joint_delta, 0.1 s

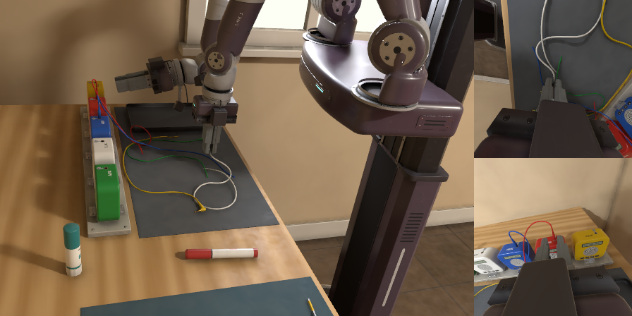R joints -4 35 65 72 -5 -70 1, 588 -135 140, 97 15 -21, 15 -99 -1, 18. L joints -28 24 53 85 1 16 127, 374 20 58, 3 -2 -100, 99 16 3, 6. Torso joints 811. Camera 511 1018 602, -18 -85 -49, -98 14 11

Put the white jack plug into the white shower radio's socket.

R500500500500501501500500 L521431526547490409474494
